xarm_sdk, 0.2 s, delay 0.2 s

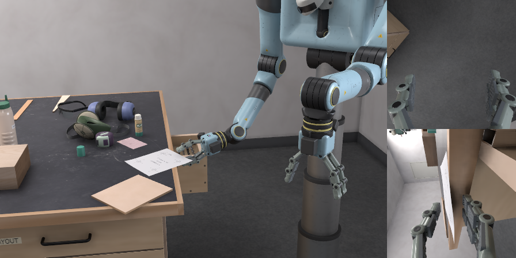R 378 -370 0, 89 -41 -18, -16 8 -98, 38. L 615 241 153, 0 0 -100, 0 100 0, 104. Camera 1586 677 685, -73 -59 -34, -62 78 -2
right.set_servo_cartesian([377.7, -369.8, -0.1, -100.2, 0.4, -115.0])
right.set_gripper_position(313)
left.set_servo_cartesian([614.9, 241.1, 152.7, 180.0, 0.0, 180.0])
left.set_gripper_position(850)

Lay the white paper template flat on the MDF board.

right.set_servo_cartesian([377.2, -369.1, -0.4, -100.3, 0.4, -115.0])
right.set_gripper_position(12)
left.set_servo_cartesian([614.4, 241.0, 153.0, 179.9, -0.1, 180.0])
